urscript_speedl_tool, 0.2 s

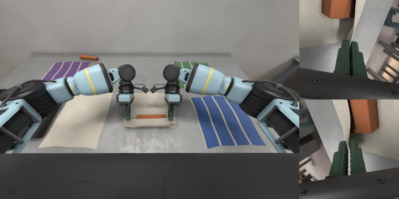R 101 462 218, 0 76 -64, 0 64 76, 6. L -104 461 218, -1 77 -64, 0 -64 -77, 2. Base. Head 0 55. Camera 1311, 0 82 57, 100 0 0

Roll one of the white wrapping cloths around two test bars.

speedl(in_tool([0.000, 0.000, 0.000, 0.00, 0.00, 0.00]), a=5) # right
rq_move(237) # right
speedl(in_tool([0.000, 0.000, 0.000, 0.00, 0.00, 0.00]), a=5) # left
rq_move(253) # left
set_base([0.000, 0.000, 0.00])
set_head([0.00, 0.00])
